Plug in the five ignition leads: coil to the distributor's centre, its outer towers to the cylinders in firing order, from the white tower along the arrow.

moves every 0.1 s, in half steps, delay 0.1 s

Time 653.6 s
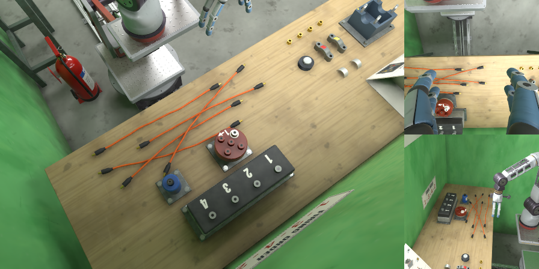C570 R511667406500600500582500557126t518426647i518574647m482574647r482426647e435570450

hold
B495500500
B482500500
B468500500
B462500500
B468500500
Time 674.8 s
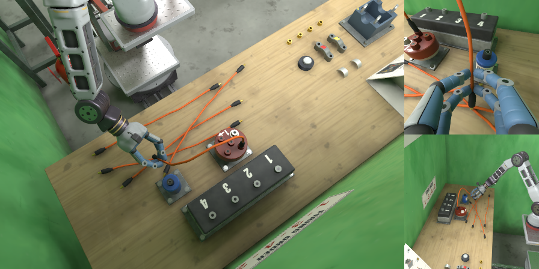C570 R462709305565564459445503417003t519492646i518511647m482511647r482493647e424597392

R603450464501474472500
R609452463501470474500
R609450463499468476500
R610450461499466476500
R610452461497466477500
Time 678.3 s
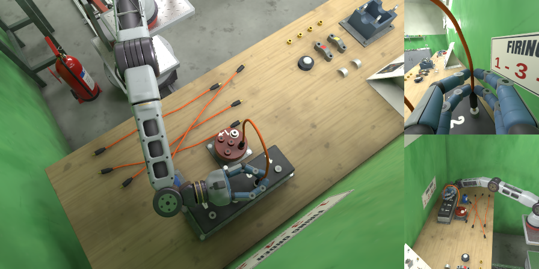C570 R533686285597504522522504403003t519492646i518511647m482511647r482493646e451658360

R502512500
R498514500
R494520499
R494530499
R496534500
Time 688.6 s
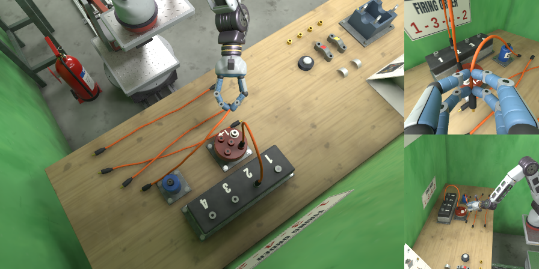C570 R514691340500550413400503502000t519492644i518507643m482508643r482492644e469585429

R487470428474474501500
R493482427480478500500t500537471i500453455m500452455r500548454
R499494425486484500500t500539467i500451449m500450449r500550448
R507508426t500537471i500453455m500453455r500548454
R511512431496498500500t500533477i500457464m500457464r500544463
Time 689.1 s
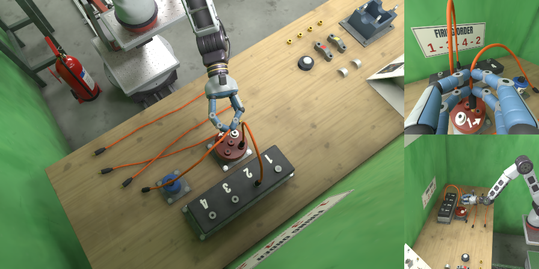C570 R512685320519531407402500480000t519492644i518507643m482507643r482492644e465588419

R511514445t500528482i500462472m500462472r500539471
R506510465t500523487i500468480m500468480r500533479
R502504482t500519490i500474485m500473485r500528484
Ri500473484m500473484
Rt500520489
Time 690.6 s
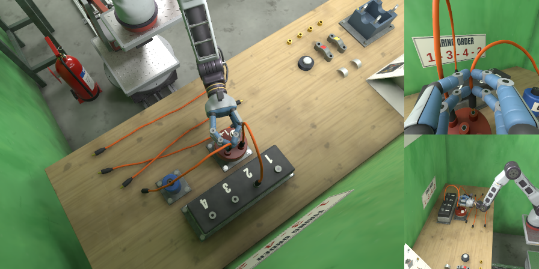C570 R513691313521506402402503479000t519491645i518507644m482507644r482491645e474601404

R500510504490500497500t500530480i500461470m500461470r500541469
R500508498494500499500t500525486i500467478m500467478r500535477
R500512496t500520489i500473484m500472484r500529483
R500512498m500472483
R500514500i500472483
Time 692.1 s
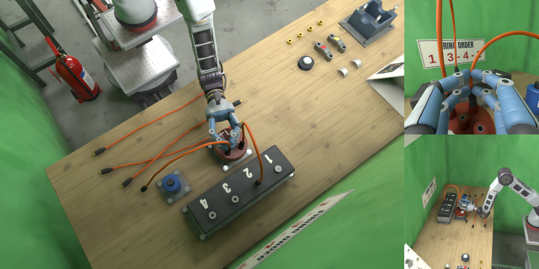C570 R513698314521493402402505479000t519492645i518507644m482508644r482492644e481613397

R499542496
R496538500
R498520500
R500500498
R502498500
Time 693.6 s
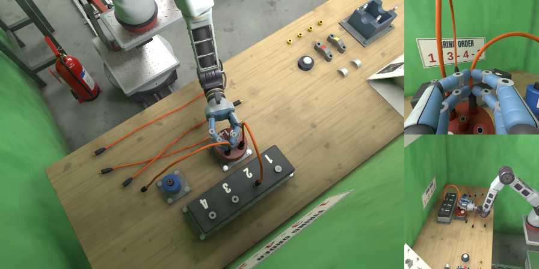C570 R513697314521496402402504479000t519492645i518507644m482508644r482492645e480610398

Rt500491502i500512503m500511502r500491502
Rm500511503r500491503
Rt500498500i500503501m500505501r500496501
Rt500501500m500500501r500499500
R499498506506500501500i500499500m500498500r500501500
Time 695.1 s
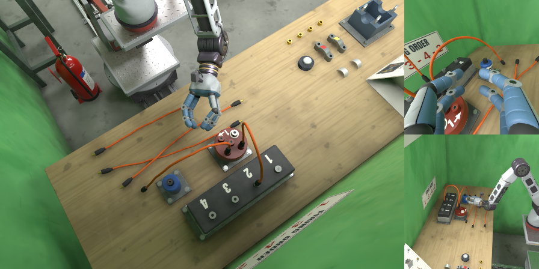C570 R488693329477530408412534533028t519478647i518522647m482522647r482478647e471591418

R424516515500584454500
R433516508497584455500
R437516502495584455500
R442516499494582453500
R446514495494582453500
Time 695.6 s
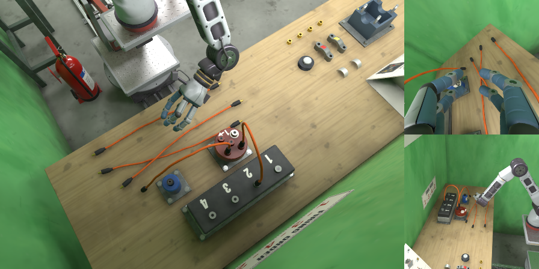C570 R468698333435550443478560577028t519478647i518522647m482522647r482478647e469592413

R452512494493582455500
R455514490493580455500
R459514487495580455500
R462514483495582455500
R464514479495582455500
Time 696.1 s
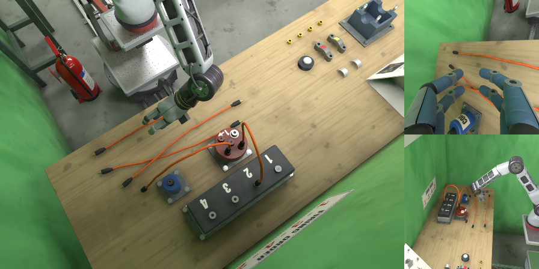C570 R455703332438577490560555558028t519478647i518522647m482522647r482478647e459594403

R467512476497580455500
R469512470500580454500
R470510466500580454500
R472510462502580454500
R475510459504580452500
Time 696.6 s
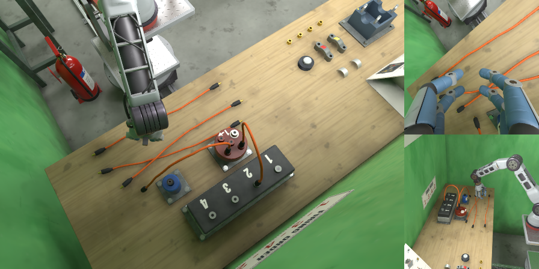C570 R448706326481596522598521493028t519478647i518522647m482522647r482478647e442598392

R474510452506578450500
R474508448508578451500
R477510443510578449500
R477510439511576447500
R478512433513574445500
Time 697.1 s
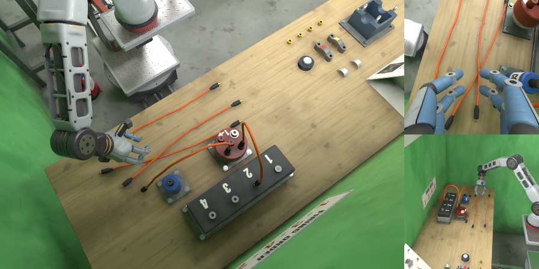C570 R443708312541589520568485428028t519478647i518522647m482522647r482478647e422607382

R481510429513572443500
R484512430513564445500
R492514435512556451500
R504518448509542463500
R517520464505526476500
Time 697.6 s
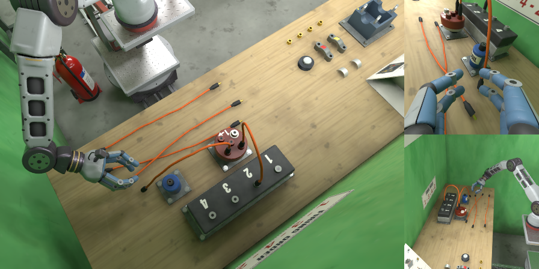C570 R439710292582557490502479402028t519478647i518522647m482522647r482478647e406620374

R521518480503512488500
R519512492
R512506497
hold
hold
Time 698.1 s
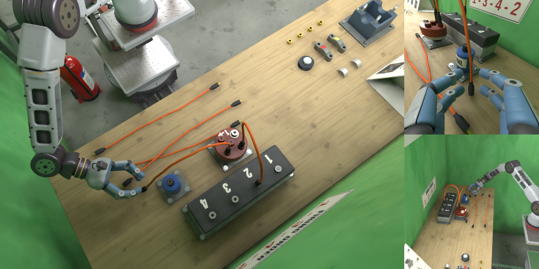C570 R443713287586548481488483402028t519478647i518522647m482522647r482478647e406625371

R508504501500500496500
R516508500501498494500t500502500i500497500m500498500r500503500
R522510499t500505500i500495500m500495500r500505500
R524510499500498496500t500505500
R520510498t500505498i500492497m500493498r500508497
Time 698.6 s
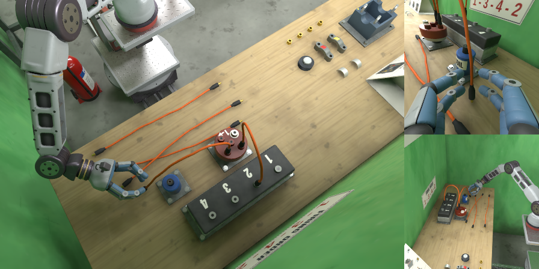C570 R446715287587546482489483402024t519480647i518520647m482520647r482480647e407627370

R514508498t500516494i500477490m500478491r500523490
Rt500501500i500500501m500499500r500500501
R502502498i500506503r500494503
Rt500503499i500495499m500495499r500505499
Rt500525486i500465478m500466479r500535478
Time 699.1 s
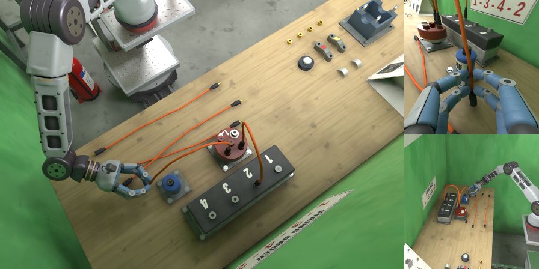C570 R450716286588544483489484402010t519486646i518513646m482513645r482488646e408628369

Rt500539471i500449453m500449455r500551453
Rt500503499i500492497m500493497r500508497
Rt500520489i500468480m500469481r500532480
Rt500535475i500452457m500452458r500548457
Rt500540468i500448446m500448447r500552446
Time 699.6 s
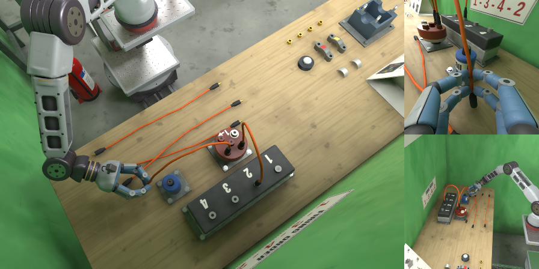C570 R450716286588544483489484402003t519490644i518509645m482510644r482491645e408628369

hold
Rm500449448
Rr500551447
hold
hold
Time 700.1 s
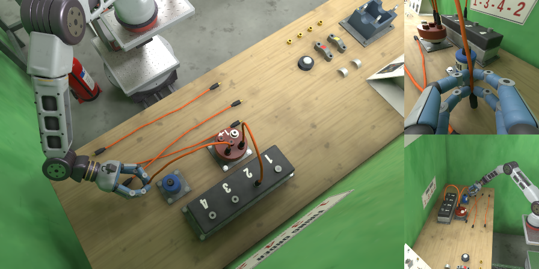C570 R450716286588544483489484402002t519491643i518509644m482509644r482492644e409628369

R500490500
R504476499
R517458492500500498500
R534444484502500496500
R560434469507502495500
R584430458509504493500
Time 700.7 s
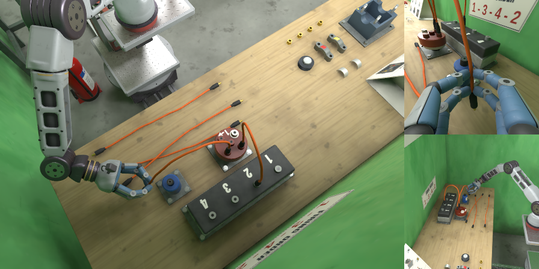C570 R453708285589543483489485402002t519491643i518509644m482509644r482492644e411625370

R601430452509506491500
R607428449507506489500
R609430447508504487500
R607432449508504485500
R602442454506504487500
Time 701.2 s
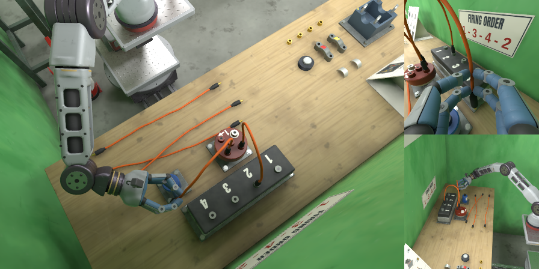C570 R480689272591537483484494401002t519491643i518509644m482509644r482492644e425626368

R593456461503504488500
R578482469501502490500
R559502479501502492500
R538516489
R521512494
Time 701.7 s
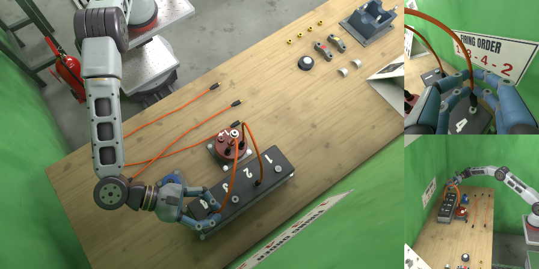C570 R503680263594529483482500402002t519491643i518509644m482509644r482492644e436636364

R508510497
R502504500
hold
hold
R498500500
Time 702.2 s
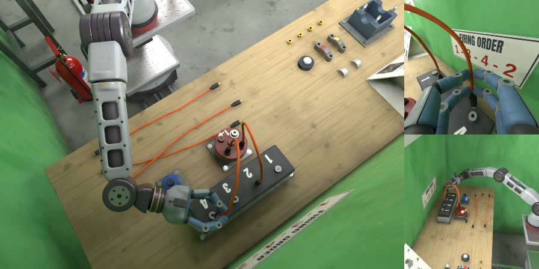C570 R506682262594529482482500402002t519491643i518509644m482509644r482492644e437637363

R490504503501500492500
R481510504502500486500
R479512504502500484500
R481512504502498482500
R484514502502500482500
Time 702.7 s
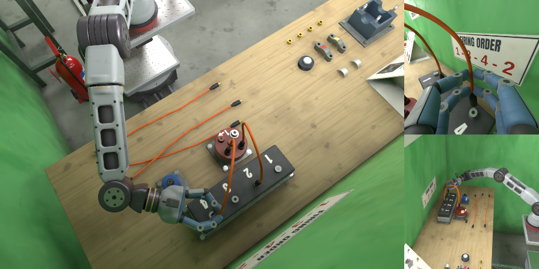C570 R503683263596521482482502402002t519491643i518509644m482509644r482492644e435639363

R486514500502500484500
R494508501501500488500
R498512500501500492500
R502510500
R504512499
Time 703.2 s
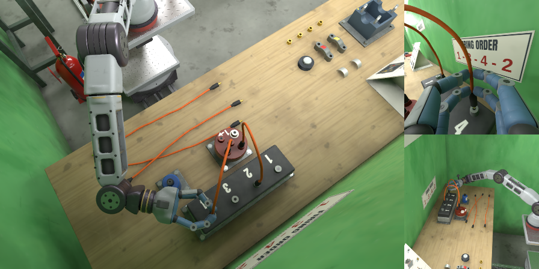C570 R500686263598509483482506402002t519491643i518509644m482509644r482492644e433644361

R504510500
R500514500
R498520500
R498530500
R498536500
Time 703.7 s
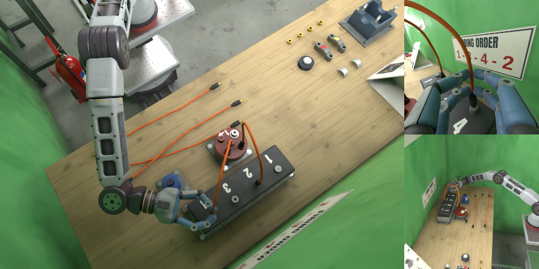C570 R500689263598509483482506402002t519491643i518509644m482509644r482492644e433646360

R498538500
R498544502
R498550502
R500552504
R503554504
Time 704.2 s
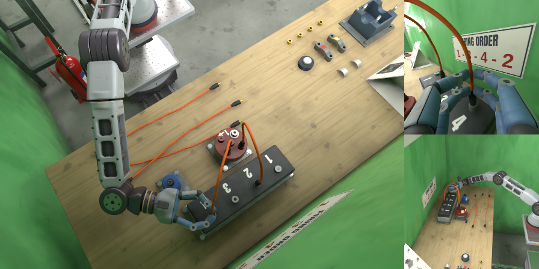C570 R500691263598507483482504402002t519491643i518509644m482509644r482492644e433648359

R506554501
R506552497m500449449
R500544498
R496540498
R498520500
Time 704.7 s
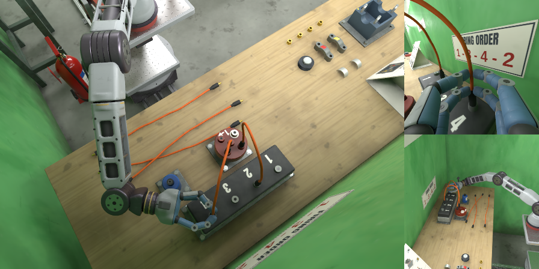C570 R501692263598507483483505402002t519491643i518509644m482509644r482491644e433649359

R500498502
R500496502
hold
hold
Rt500538470i500448448m500449450r500550448
Rt500530480i500456465m500457466r500543465
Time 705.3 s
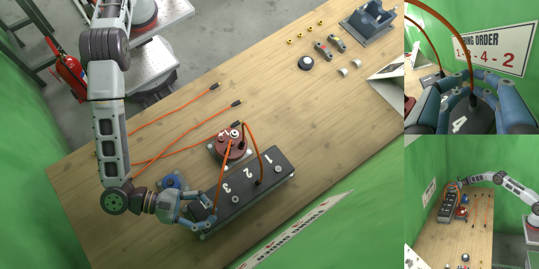C570 R501691263598509483482506402002t519491643i518509644m482509644r482492644e433647360

R498502502502500502500t500510496i500481491m500482492r500518491
R490498503501500508500t500495503i500504502m500504502r500495502
R481494504502500514500t500493503i500508502m500508502r500491502
R472486513501498524500t500492503i500509502m500508502r500491502
R467476522498496536500t500496501i500506501r500494501
R477476543486490545500t500496500i500505500m500505500r500495500
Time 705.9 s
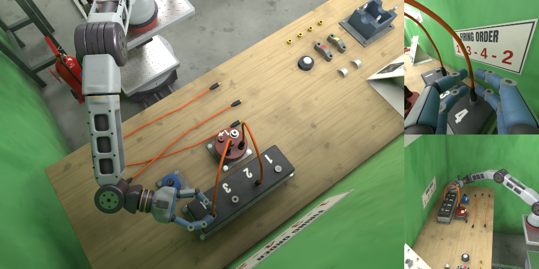C570 R497690264597519484482505402015t519484647i518515646m482515646r482485646e432641362

R490488565474480549500t500495500i500505500m500505500r500495500
R503504591460468549500
R509520608450456548500
R514528617446446546500
R512530614448440544500
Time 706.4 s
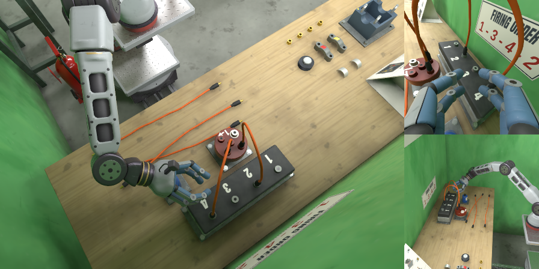C570 R494690284584554491508472404027t519478647i518521647m482521646r482479647e434616375

R511532610451436540500
R507532606451434536500
R504530601454430533500
R504528599458426531500
R502530595460424527500
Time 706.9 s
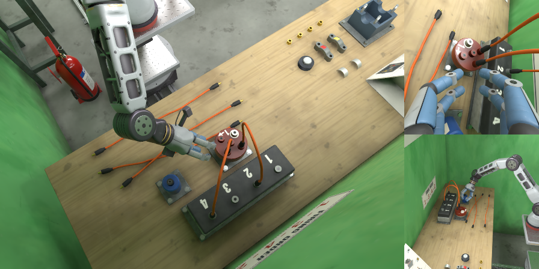C570 R495699314562579502568448449028t519478647i518522647m482522646r482478647e441599391

R501528593463422526500
R497526588465420524500
R500526585467420522500
R498526580471418521500
R499524576473416519500
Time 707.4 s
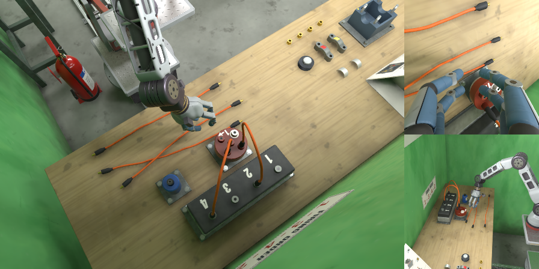C570 R494707339538592508588461528028t519478647i518522647m482522646r482478647e446590404

R499522574476416515500
R501522573478416515500
R502520569480414514500
R504520567480414514500
R504520565482414512500
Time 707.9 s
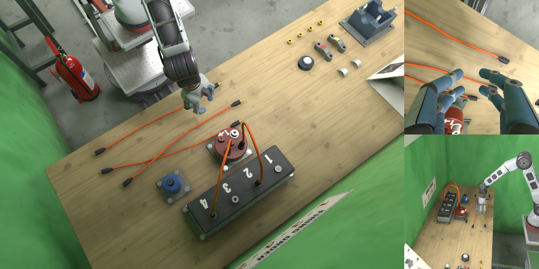C570 R493713359517598508542485589028t519478647i518522647m482522646r482478647e451585414

R506520563487416510500
R507522555489424509500
R507526545491438507500
R504532531495458505500
R504534517498476504500
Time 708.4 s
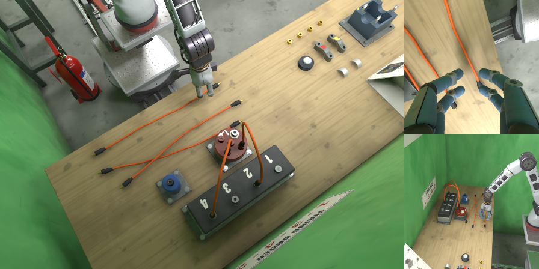C570 R494719374505600502472499596028t519478647i518522647m482522646r482478647e456583421

R503528508498488502500
R502518502
R500508500
hold
R500500500
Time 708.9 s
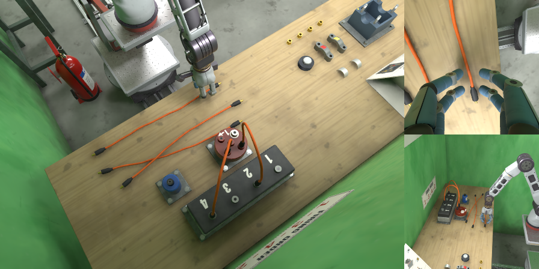C570 R494725377503600501461500592028t519478647i518522647m482522646r482478647e459585419

hold
R500502500
R502510502
R505520505t500503500i500498500m500499500r500502500
R506524503t500506500i500495500m500495500r500505500
R502520502
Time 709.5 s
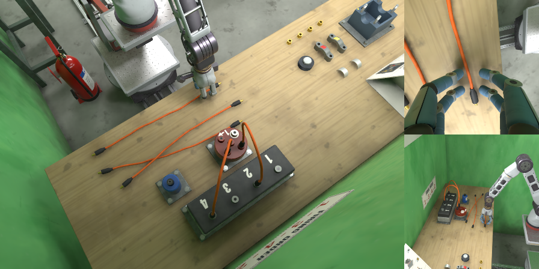C570 R495728377503600501461500592025t519479647i518521647m482521646r482479647e461586418

R500512502t500505498i500495498m500495498r500506498
Rt500518492i500475489m500475489r500525489
R500506500t500535479i500454469m500455469r500546468
Rt500541467i500449450m500449450r500551449
Rt499538469i500451452m500450452r500549451
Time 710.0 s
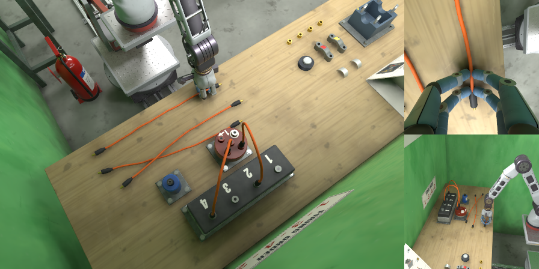C570 R495730377503600501461500592001t519491643i518508643m482510643r482492643e462587416

hold
Rt499534474i500455460m500454460r500545460
Rt500530480i500460468m500459469r500540468
Rt500525485i500465476m500464476r500534476
Rt500520489i500472483m500471483r500528483
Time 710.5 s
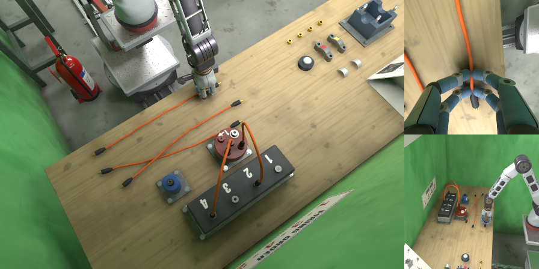C570 R495730377503600501461500592000t519491643i518508643m482509643r482493643e462587416

Rt499517491i500476486m500474486r500525486
Rt499518491
hold
Ri500475486
Rt500519490i500474485m500473484r500526484
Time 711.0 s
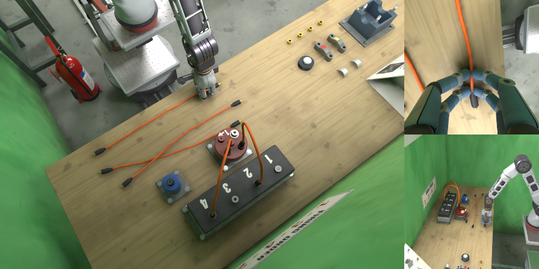C570 R495730377503600501461500592001t519491644i518508643m482510644r482492644e462587416

R500494500t500520490i500473484m500471484r500528483
R500486500t499521489i500472483m500470483r500529482
R501472494498496502500t499522488i500470481m500469481r500531481
R504458486495490505500t499523487i500469480m500468480r500532480
R507450475488480513500t500519489i500473484m500472484r500527484
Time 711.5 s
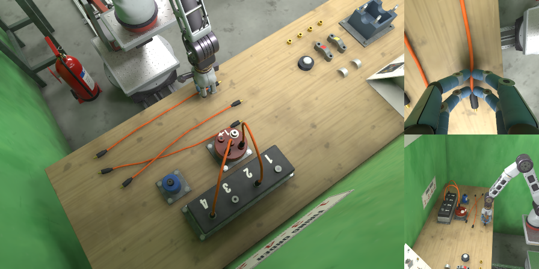C570 R495726376502600500459501591001t519491644i518508644m482509644r482492644e461586418

R509448461479470520500
R512450449473462525500t500520489
R515450441466460528500
R517452440462458530500t500522487i500470481m500469481r500531480
R517452440460458531500t500526483i500465475m500464475r500536474
